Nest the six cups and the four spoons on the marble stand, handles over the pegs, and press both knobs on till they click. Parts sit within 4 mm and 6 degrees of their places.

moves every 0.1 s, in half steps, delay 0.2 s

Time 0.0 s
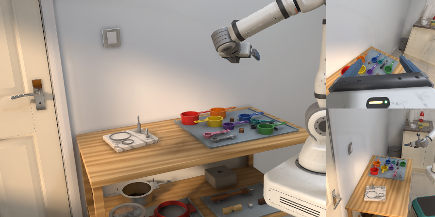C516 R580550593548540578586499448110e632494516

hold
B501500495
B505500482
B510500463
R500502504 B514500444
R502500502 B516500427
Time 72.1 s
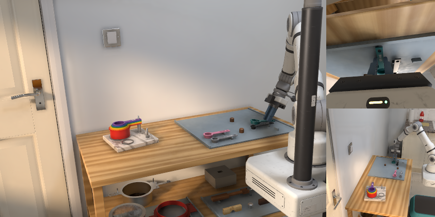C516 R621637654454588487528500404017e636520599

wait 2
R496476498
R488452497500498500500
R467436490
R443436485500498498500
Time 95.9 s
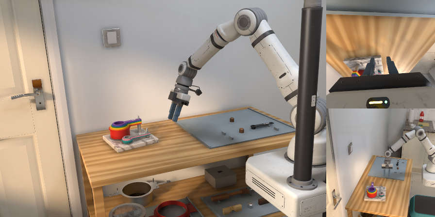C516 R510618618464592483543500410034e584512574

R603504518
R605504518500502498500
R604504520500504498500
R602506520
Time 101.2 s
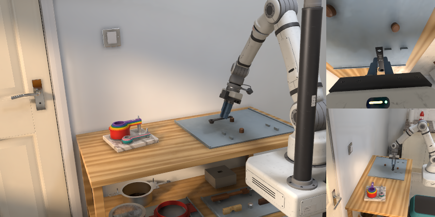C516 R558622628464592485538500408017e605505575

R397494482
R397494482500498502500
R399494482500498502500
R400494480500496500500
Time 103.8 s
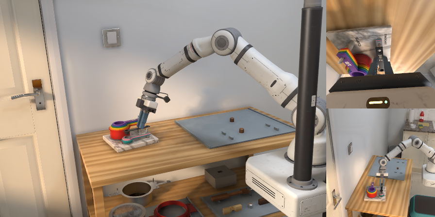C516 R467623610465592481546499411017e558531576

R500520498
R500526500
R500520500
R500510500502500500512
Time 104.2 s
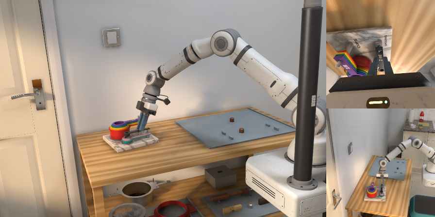C516 R467626610465592481546499411017e557532576

R500504500
hold
hold
R502496500
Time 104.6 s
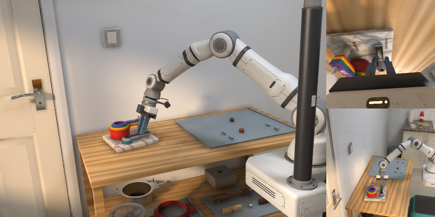C516 R467629610465592482546500411029e557533576

R510480503500502500500
R523466511500506500509
R551470526500516500500
R578482537498524500500
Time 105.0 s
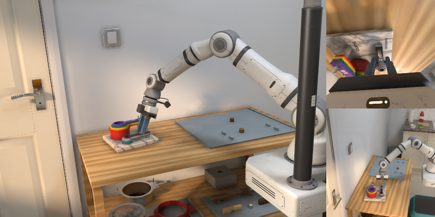C516 R468626610464592482545500411029e559530576

R593490545498528502500
R599494548500530502500
R599496548500530500500
R599498548500530500500
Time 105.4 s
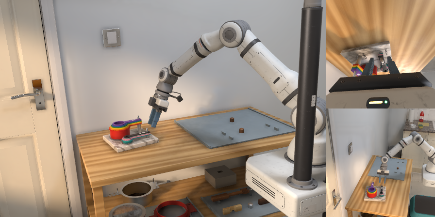C516 R486622619461591488528500404038e572520577

R599500548500530500500
R601500548500530498500
R601500548500530500500
R599502548500530500500
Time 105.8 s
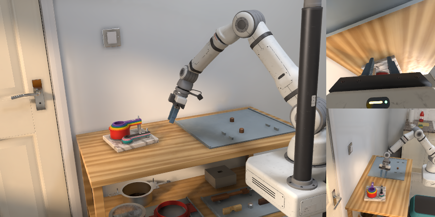C516 R507622630458591497505499400038e584513577

R599502548500530500500
R601504548500530500500
R601504548500530500500
R601504550500532498500
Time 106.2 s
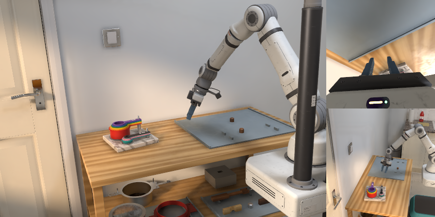C516 R529623640458591507482499402038e594510579

R601504548500532498500
R601506548500530500500
R601508548502530500500
R599510550502530500500
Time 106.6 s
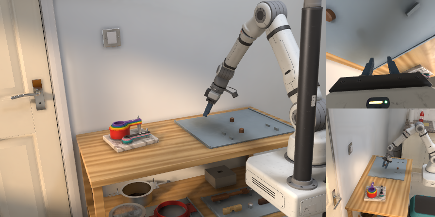C516 R554624652461591517457499410038e603508581

R593512545500528500500
R584516540500526500500
R565522532500522498500
R546524521500514498500
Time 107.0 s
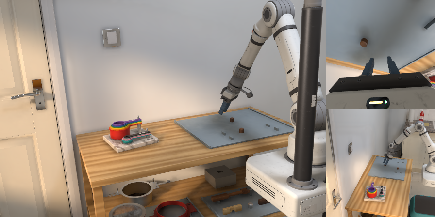C516 R572626662464590524441499419038e611509584

R523518511
R506512503500502500500
hold
R500502500
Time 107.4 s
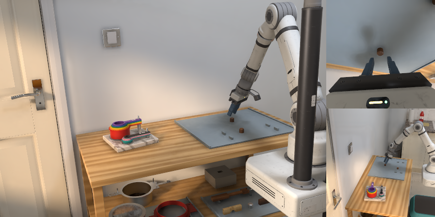C516 R580631666467590527434499425038e612511588

hold
hold
hold
R500516500
R500532498502500500493
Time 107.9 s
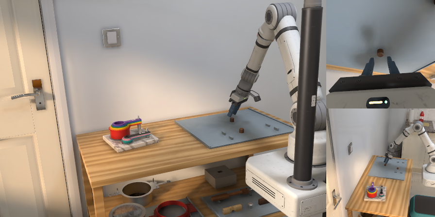C516 R580631666467590527434499425038e612511588

R500534500
R500522498
R500510500
hold
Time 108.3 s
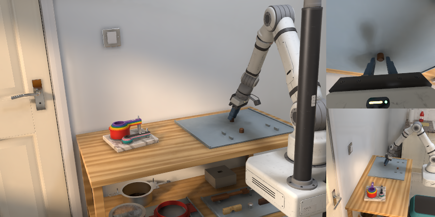C516 R580637666467590528434499425031e612513591

hold
R500500498500502500480
hold
hold
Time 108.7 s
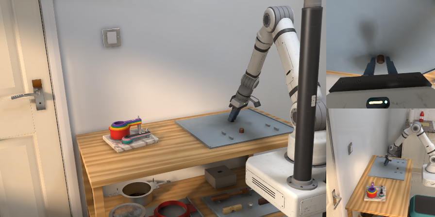C516 R580638666467590528434499425031e611513592

hold
hold
hold
hold
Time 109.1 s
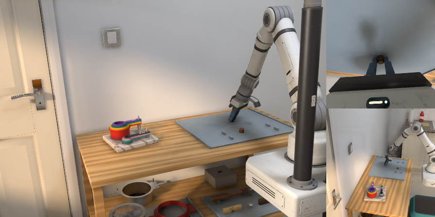C516 R580638665467590528433499425021e611513592

hold
R498476500
R492452499500498500500
R475434493
R453432489
R431436484500498500500
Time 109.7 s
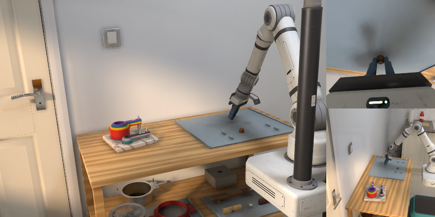C516 R579631665467590528434499425021e611510586

R418446479500496500500
R408458477500496500500
R404466477500496500500
R402472475500496500500
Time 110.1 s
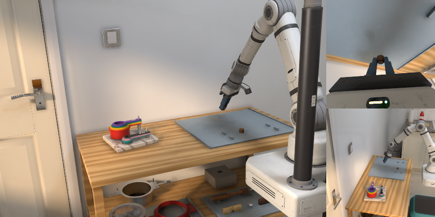C516 R563618661467590528435500424021e606506578

R400476474500494502500
R400482474
R400486474500496502500
R400488473500496500500
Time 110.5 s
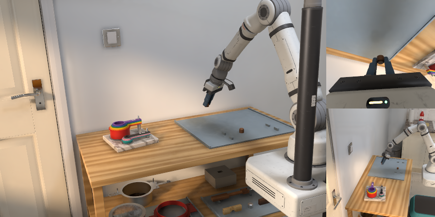C516 R542612655466590527438500422021e599506575

R400490473500496500500
R398492474500496500500
R398492474500494502500
R400492474
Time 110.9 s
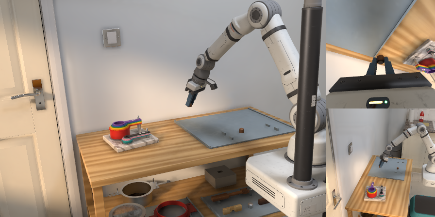C516 R520610649466590526440500420021e589509574

R400494474500496502500
R398494472500496500500
R398496472500496500500
R400496474500496502500
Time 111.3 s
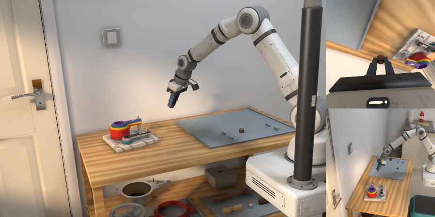C516 R498609644465590524442499418021e578515574

R402498475500496502500
R408502475500496500500
R418506479500496500500
R436510483
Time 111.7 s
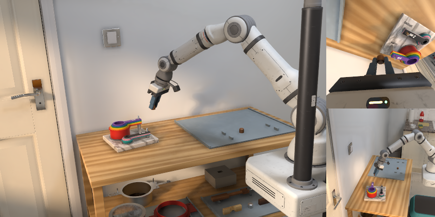C516 R477608638464591523445499417021e566523574

R455514489500498502500
R477514493
R494510497
hold
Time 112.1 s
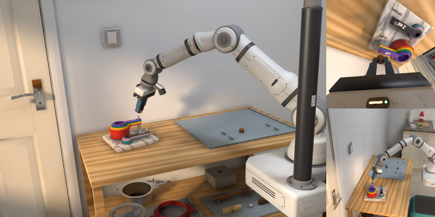C516 R464610634464591522446499416021e559529574

R500500500
hold
R500502500
hold
hold
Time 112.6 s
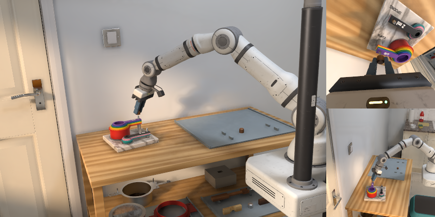C516 R464612634463590522446499416021e559529574

hold
R502502500
R502506500502500500500
R500510500
R500512500
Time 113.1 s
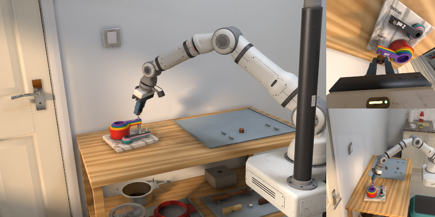C516 R464613634463590523446499416021e559529574

R500514500
R500514500
R500516500
R500516498
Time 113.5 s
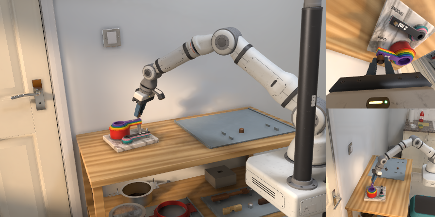C516 R464616634463590523446499416021e558530575

R502518498
R502522498
hold
hold
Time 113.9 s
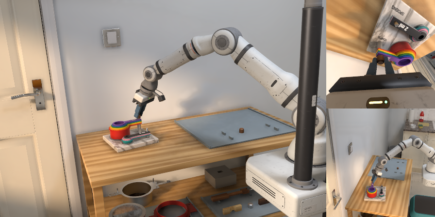C516 R464616634462589524446499416021e558530575

R502514500
R502506500
R502500500
R502494500
hold
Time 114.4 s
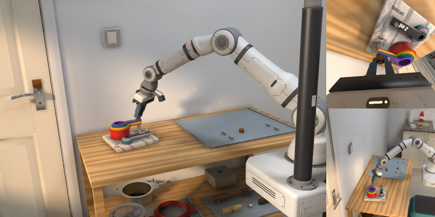C516 R464616634463590523446499416021e558530575

hold
R502496500500500500512
R502498500
hold
R502496498
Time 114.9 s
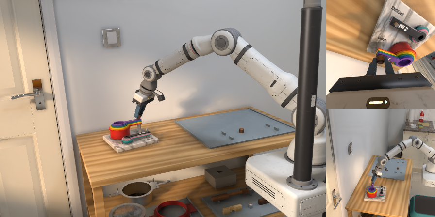C516 R464616634463590523446499416021e558530575

R508482497
R521466496500498500505
R553470494500494500500
R583486493500492498500
